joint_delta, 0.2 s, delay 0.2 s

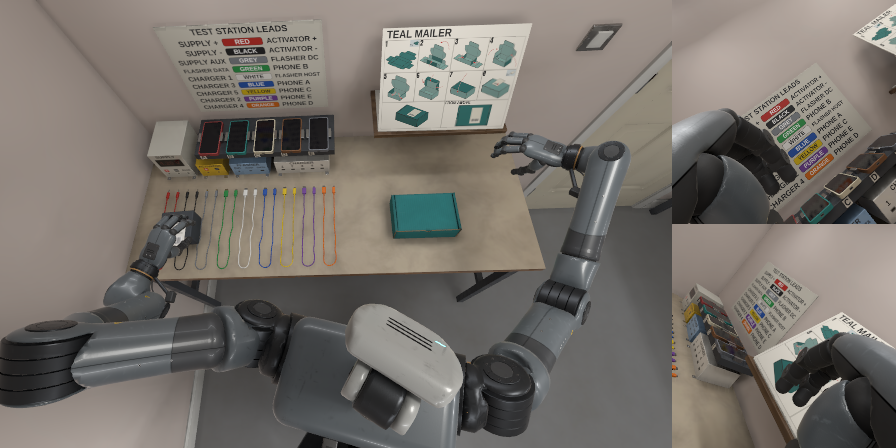R joints 48 44 -1 65 99 -87 -59, 683 -281 1181, 19 44 -88, 29 83 48, 64, tips 17 6 124, 27 87 125, 6 87 124, -16 87 121. L joints 37 145 -114 130 70 63 14, 297 548 1136, 69 -5 -72, -72 6 -69, 36, tips 17 -20 124, 26 -73 124, 6 -73 125, -15 -73 121. Torso joints 769. Base. Camera 67 38 1940, 39 13 -91, 23 -97 -3

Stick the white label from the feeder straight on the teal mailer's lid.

R499500500501500501500501t500500500i500500500m500501500r500499500 L456482499411607537538501t500500500i500500500m500500500r500500500 B500500500
